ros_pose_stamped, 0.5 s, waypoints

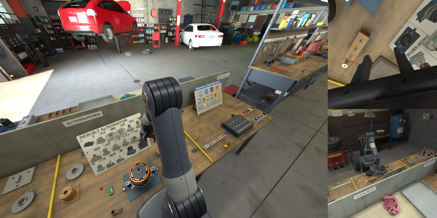R 460 -37 163, 8 -4 -100, 58 81 1, 49. Base. Camera 15 111 821, 67 -39 -63, -50 -87 0
pose: {position: {x: 0.4598, y: -0.0369, z: 0.1632}, orientation: {x: 0.306, y: 0.951, z: -0.007, w: 0.046}}
gripper: {position: 0.0487}
base: {forward: 0.0000, left: 0.0000, turn_left: 0.000}

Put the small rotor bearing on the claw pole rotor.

pose: {position: {x: 0.5874, y: -0.1740, z: 0.1213}, orientation: {x: 0.267, y: 0.958, z: -0.025, w: 0.100}}
